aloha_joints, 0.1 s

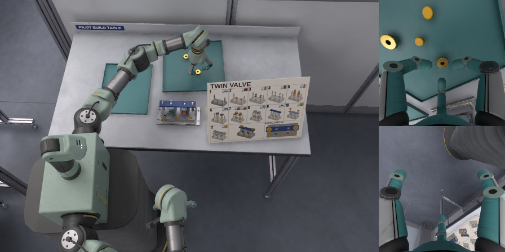R joints 104 37 -76 127 -111 125 139, 355 -140 185, 0 0 -100, 0 100 0, 142, tips 0 -82 147, 71 41 147, -71 41 147. L joints 75 64 -62 57 -146 122 -60, 492 609 38, 0 0 -100, 99 -14 0, 41, tips 0 28 133, 25 -15 133, -25 -15 133. Torso joints 333. Base. Camera 412 -413 1436, 1 45 -89, 100 -7 -2
[1.310, 1.116, -1.081, 0.994, -2.543, 2.129, -1.039, 0.29, 0.000, 0.028, 0.133, 0.025, -0.015, 0.133, -0.025, -0.015, 0.133, 1.824, 0.648, -1.334, 2.209, -1.938, 2.184, 2.427, 1.00, 0.000, -0.082, 0.147, 0.071, 0.041, 0.147, -0.071, 0.041, 0.147, 0.333, 0.000, 0.000, 0.000]

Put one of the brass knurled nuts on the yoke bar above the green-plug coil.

[1.234, 1.109, -1.042, 0.991, -2.515, 2.061, -0.962, 0.28, 0.000, 0.028, 0.133, 0.024, -0.014, 0.133, -0.024, -0.014, 0.133, 1.824, 0.648, -1.333, 2.209, -1.938, 2.184, 2.427, 1.00, 0.000, -0.082, 0.147, 0.071, 0.041, 0.147, -0.071, 0.041, 0.147, 0.333, 0.000, 0.000, 0.000]
